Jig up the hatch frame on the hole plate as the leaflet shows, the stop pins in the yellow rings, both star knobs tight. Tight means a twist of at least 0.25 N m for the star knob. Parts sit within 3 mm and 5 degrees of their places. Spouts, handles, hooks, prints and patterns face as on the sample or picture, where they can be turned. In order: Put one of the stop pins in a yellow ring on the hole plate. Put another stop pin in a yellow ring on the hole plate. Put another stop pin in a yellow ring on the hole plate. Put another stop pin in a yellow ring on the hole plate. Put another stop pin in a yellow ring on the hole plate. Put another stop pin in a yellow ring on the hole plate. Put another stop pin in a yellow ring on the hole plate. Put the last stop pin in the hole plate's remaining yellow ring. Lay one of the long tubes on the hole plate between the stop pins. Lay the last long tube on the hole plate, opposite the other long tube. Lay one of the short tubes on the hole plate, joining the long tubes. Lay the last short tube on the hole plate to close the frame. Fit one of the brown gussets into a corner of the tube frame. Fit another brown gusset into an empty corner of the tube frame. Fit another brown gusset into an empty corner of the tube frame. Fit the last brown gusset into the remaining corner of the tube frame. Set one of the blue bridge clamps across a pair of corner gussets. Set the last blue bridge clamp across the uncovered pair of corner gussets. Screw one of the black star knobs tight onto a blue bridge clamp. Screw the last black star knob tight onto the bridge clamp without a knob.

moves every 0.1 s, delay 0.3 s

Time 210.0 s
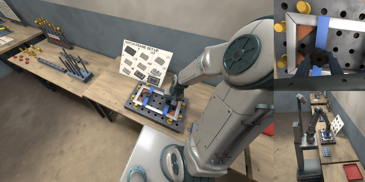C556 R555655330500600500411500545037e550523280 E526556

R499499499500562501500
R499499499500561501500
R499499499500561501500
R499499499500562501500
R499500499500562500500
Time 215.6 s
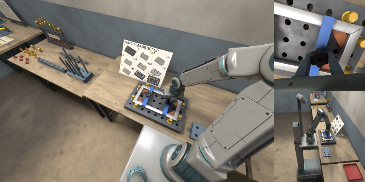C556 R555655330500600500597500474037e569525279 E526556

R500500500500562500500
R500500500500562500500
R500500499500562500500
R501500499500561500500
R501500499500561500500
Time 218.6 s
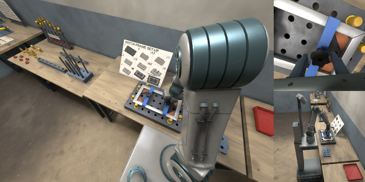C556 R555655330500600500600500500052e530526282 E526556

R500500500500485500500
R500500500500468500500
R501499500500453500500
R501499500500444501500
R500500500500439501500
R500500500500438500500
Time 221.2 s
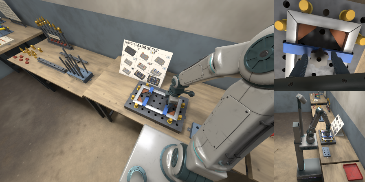C556 R555655330500600500504500400052e562524280 E526556

R500500500500438500500
R500500499500440500500
R500500500500448500500
R500500500500459500460
R500500500500477500460
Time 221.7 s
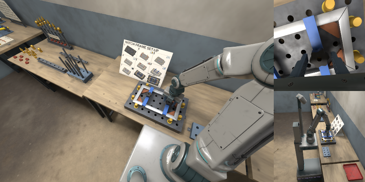C556 R555655330500600500591500460052e569525279 E526556

R500500500500492501461
hold
hold
hold
R500500499500515500500
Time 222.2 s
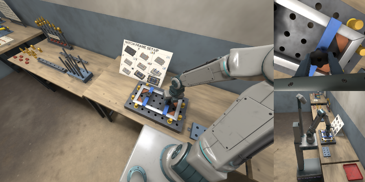C556 R555655330500600500600500508037e573526279 E526556

R500500499500532500500
R500500499500547500500
R500500499500557500500
R500500499500562500500
R500500499500562500500
R500500499500562500500
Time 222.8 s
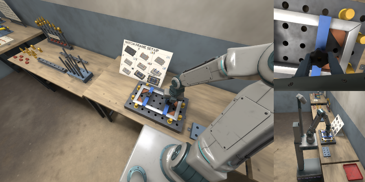C556 R555655330500600500586500449037e568525280 E526556

R500500499500563500500
R500500499500563500500
R500500499500562500500
R500500499500562500500
R500500499500563500500
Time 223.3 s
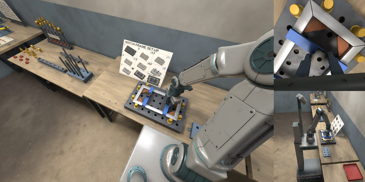C556 R555655330500600500503500400037e560524280 E526556

R500500499500563500500
R500500499500562500500
R500500499500562500500
R500500499500563500500
R500500499500563500500e484500501
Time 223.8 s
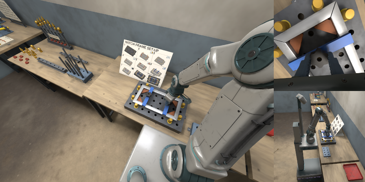C556 R555655330500600500412500453037e554523280 E526556

R500500499500562500500
R500500499500562500500
R500500499499563500500
R499500499499562500500
R499500499499562500500
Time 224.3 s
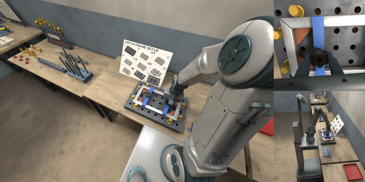C556 R555655330500600500426500568037e547523281 E526556

R499500499499562500500
R499500499499562500500
R499500499499562501500
R499500499499562501500
R499500499499562501500
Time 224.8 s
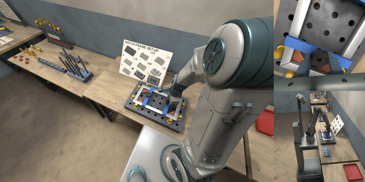C556 R555655330500600501529499596037e540524281 E526556

R499500499499560501500
R499500499500552501500
R499500499500541501515
R500500499500524501500
hold
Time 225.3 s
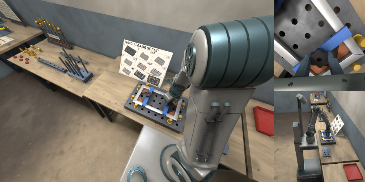C556 R555655330500600500596499529037e532525282 E526556

hold
hold
hold
R500500500500494500500
R500500500500486500500
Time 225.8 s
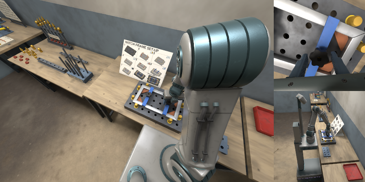C556 R555656329500600500600500500052e531526283 E526556

R500500500500467500500
R500499500500449500500
R500499500500440500500
R500500500500439500500
R500500501500439500500
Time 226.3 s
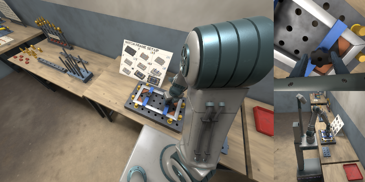C556 R555656329500600500590500543052e535525282 E526556

R500500500500438500500
R500500500500438501500
R500500500500439501500
R501500500501439500500
R500500500501438500500
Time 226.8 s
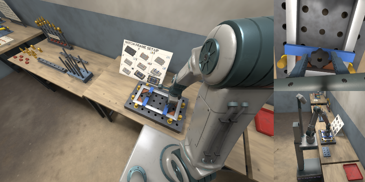C556 R555656330500600500490500599052e543524282 E526556

R500499500500438500500
R500500500500438500500
R500500500500439500500
R500500499500439500500
R500500500500438500500
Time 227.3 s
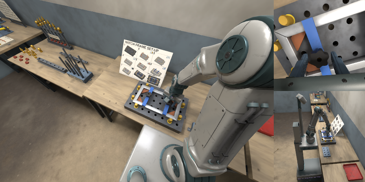C556 R555655330500600500411500545052e549523281 E526556

R500500500500438500500
R500500500500439500500
R500500500500439500500
R500500500500438500500
R501500500500438500500
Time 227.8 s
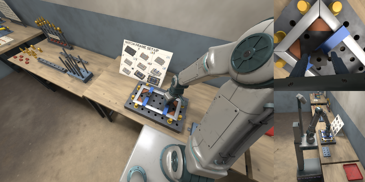C556 R555655329500600500420500439052e556523280 E526556

R501500500500438500500e510501500
R500500500500439500500
R499500500500439500500
R500500500500438500500
R501500499500438501500
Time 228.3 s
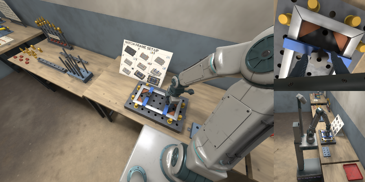C556 R555656330500600500530500405052e562524280 E526556

R500500500500439501500
R500500500500439500500
R500500500500441500500
R500500499500457500500
R500500500500476501460e514504499
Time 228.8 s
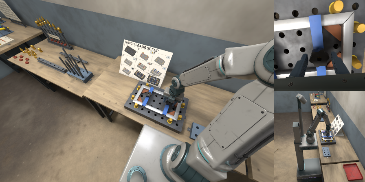C556 R555656330500600500599500485052e570525280 E526556

R500500500500491500460
R500500501500498500461
hold
hold
hold
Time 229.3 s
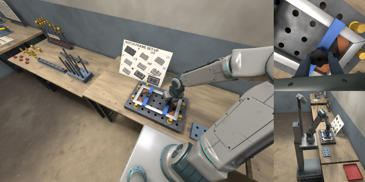C556 R555655329500600500599500517037e576527280 E526556

R500500500500511500500
R500500500500523500500
R500500500500540500500
R500500500500554500500
R500500500500561500500
R500500500500561500500
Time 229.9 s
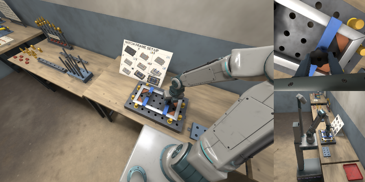C556 R555655329500600500599500486037e573526280 E526556

R500500500500562500500
R501500500500562499500
R501500500500562499500
R501500500500562499500
R501500499500562499500
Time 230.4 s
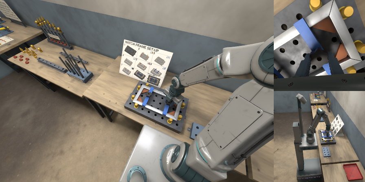C556 R555656330499600500532500405037e564524280 E526556

R501500499500561500500
R501500499499561500500
R501500498499562500500
R501500498499562500500
R500500498499561500500
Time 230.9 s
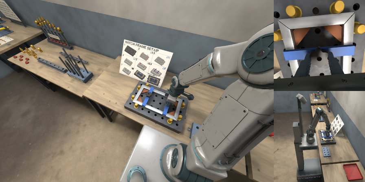C556 R555656330499600501437500422037e557523280 E526556

R500500498499561500500
R500500498499562500500
R500500498499562501500
R499500498499561501500
R499500498499561501500
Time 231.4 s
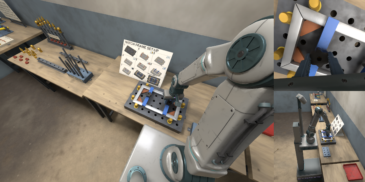C556 R555656330500600501406500534037e551523281 E526556

R499500498499562501500
R499500498499562501500
R498500499500561501500
R498500499500561501500
R498500499500562501500
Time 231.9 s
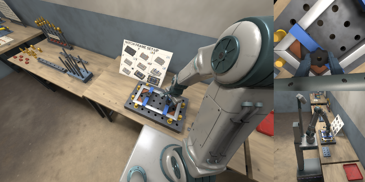C556 R555656330501600500489500599037e544524281 E526556

R498500499500562501500
R499500500500562501500
R499500500500561501500e481504503
R499500500500559501500
R499500500500547501500
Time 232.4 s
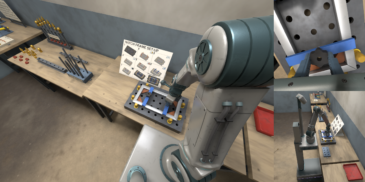C556 R555656329501600500578500563037e537525282 E526556

R499500500500532501500
R499500500500517501500
hold
hold
R500500500501502501515
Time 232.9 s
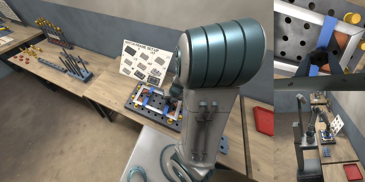C556 R555656329500600500599500486037e529526283 E526556

hold
hold
R500500500500500500500
R500498500
R500487500
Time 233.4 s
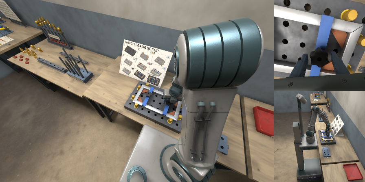C556 R555656329500600500599500483052e530526283 E526556

R501474499
R506459495
R512451490e522481452
R513462489e522486461
R510481491
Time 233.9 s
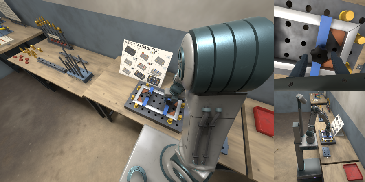C556 R556646329500600500599500483052e533522273 E526556

R508492494
R508493493
R509492492
R509492493e510498489
R508493494e506499490
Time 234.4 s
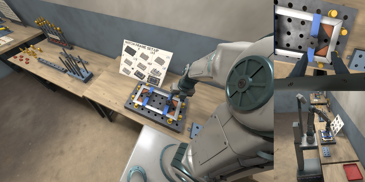C556 R561634324500600500599500483052e542517260 E526556

R507493493e504499490
R508494492499500500500e498499493
R508494493
R517487487
R529476477
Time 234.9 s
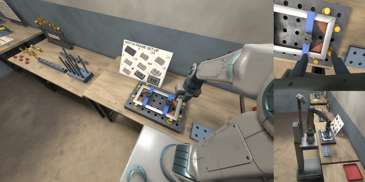C556 R565630321500600500599500483052e546517255 E526556

R531473473
R526478478
R518487487500500500500
R508495494
R502499498
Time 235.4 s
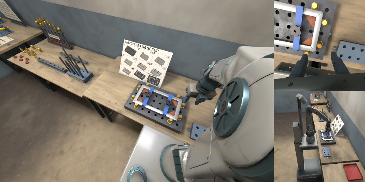C556 R578620311500600500599500484052e528519252 E526556

hold
hold
hold
hold
hold
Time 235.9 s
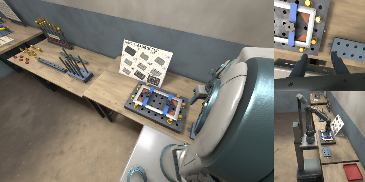C556 R580619309500600500599500484052e527519252 E526556

hold
hold
hold
hold
hold
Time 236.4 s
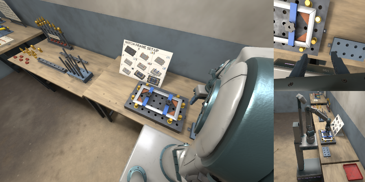C556 R580619309500600500599500484052e527519252 E526556

done
